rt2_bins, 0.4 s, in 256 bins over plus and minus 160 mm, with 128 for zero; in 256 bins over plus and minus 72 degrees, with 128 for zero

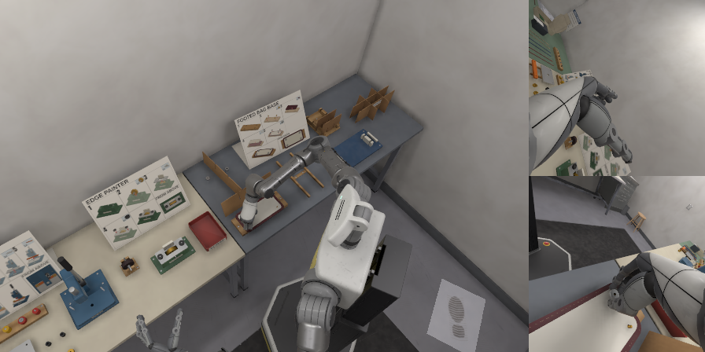R 475 -154 45, 0 -2 -100, -9 100 -2, 13, tips 16 35 134, 26 66 135, 7 64 135, -11 46 61. L 508 452 488, 56 -81 17, -82 -57 2, 104, tips 9 10 133, 25 -112 135, 7 -113 135, -11 -113 131. Base. Camera 146 596 1735, 19 -51 -84, -91 -41 4

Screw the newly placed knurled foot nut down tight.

0 127 129 129 128 128 38 255 128 128 128 128 128 128 128 128 128 127 128 128 128 128 128 128 128 128 0 128 128 128 128 128 128 128 128 128 128 128 128 128 128 128
